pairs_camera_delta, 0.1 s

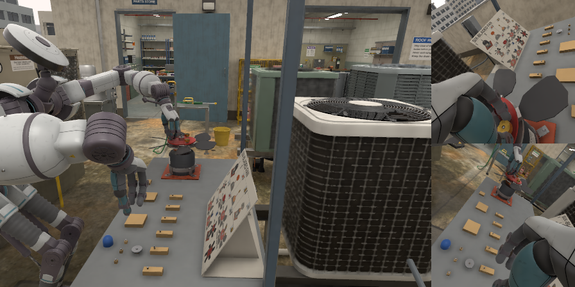R -229 163 753, -2 95 31, 20 -30 93, 28, tips 21 34 153, 34 82 155, 9 82 154. L -241 -43 1480, -2 95 31, -68 -24 69, 17, tips 22 -40 153, 34 -78 155, 9 -76 154. Base. Camera 637, 2 -95 -31

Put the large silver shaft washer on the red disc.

R: position x=+0 y=+0 z=+0 grip=+1 thumb thumb_x=+0 thumb_y=+0 thumb_z=+0 index index_x=+1 index_y=+0 index_z=-1 | L: position x=+1 y=+0 z=+0 rotation rx=-0.3 ry=+16.5 rz=+5.7 grip=-16 thumb thumb_x=+2 thumb_y=-19 thumb_z=-6 index index_x=-2 index_y=+10 index_z=-3 middle middle_x=+0 middle_y=+7 middle_z=-3 | base forward=+0 left=+0 turn_left=+0.0
